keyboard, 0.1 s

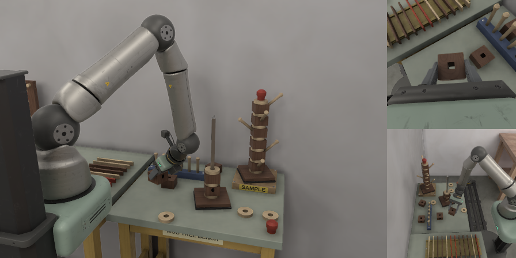R -128 564 1148, -50 73 46, 67 0 74, 54. Base. Camera 1391, 0 32 95, 100 -1 0

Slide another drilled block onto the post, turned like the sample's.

> d2 r17 s1 q4 x10
